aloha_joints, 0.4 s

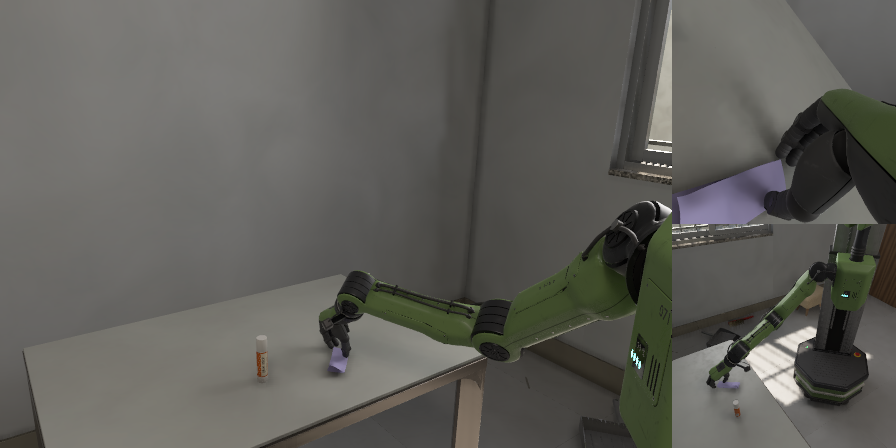R joints 27 36 66 -70 30, 549 -558 486, -15 -21 -97, 71 -71 5, 34, tips 14 23 124, 21 72 125, 7 71 125, -10 40 66. Torso joints 346. Camera 351 538 1101, 18 -94 -27, -98 -19 1
[0.476, 0.635, 1.160, -1.229, 0.527, 0.35, 0.014, 0.023, 0.124, 0.021, 0.072, 0.125, 0.007, 0.071, 0.125, -0.010, 0.040, 0.066, 0.346]

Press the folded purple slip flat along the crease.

[0.323, 0.680, 1.304, -1.112, 0.698, 0.37, 0.015, 0.022, 0.124, 0.021, 0.072, 0.125, 0.007, 0.071, 0.125, -0.010, 0.040, 0.067, 0.346]
